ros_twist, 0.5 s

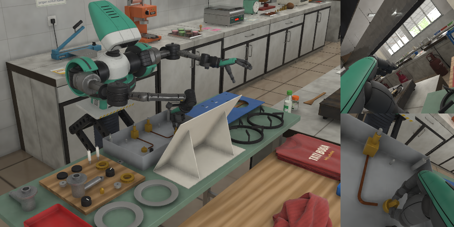R 481 27 42, 1 0 -100, -93 37 -1, 4, tips 14 33 124, 17 58 126, 7 45 63, -10 42 56, -22 41 51. L 556 495 222, 64 30 -71, -64 -30 -71, 96, tips 15 12 123, 21 -106 124, 4 -106 125, -13 -107 122, -28 -104 102. Base. Camera 1584 -1305 872, -60 70 -40, 76 65 0

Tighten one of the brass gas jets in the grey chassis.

right_twist: {linear: {x: 0.002, y: 0.000, z: 0.002}, angular: {x: 0.00, y: 0.01, z: -2.02}}
right_gripper: {position: 0.000}
right_thumb: {thumb_x: 0.000, thumb_y: 0.000, thumb_z: 0.000}
right_index: {index_x: 0.000, index_y: 0.000, index_z: 0.000}
right_middle: {middle_x: 0.000, middle_y: 0.000, middle_z: 0.000}
right_ring: {ring_x: 0.000, ring_y: 0.000, ring_z: 0.000}
right_little: {little_x: 0.000, little_y: 0.000, little_z: 0.000}
left_twist: {linear: {x: 0.000, y: 0.000, z: 0.000}, angular: {x: 0.00, y: 0.00, z: 0.00}}
left_gripper: {position: 0.096}
left_thumb: {thumb_x: 0.000, thumb_y: 0.000, thumb_z: 0.000}
left_index: {index_x: 0.000, index_y: 0.000, index_z: 0.000}
left_middle: {middle_x: 0.000, middle_y: 0.000, middle_z: 0.000}
left_ring: {ring_x: 0.000, ring_y: 0.000, ring_z: 0.000}
left_little: {little_x: 0.000, little_y: 0.000, little_z: 0.000}
cmd_vel: {linear: {x: 0.000, y: 0.000}, angular: {z: 0.000}}
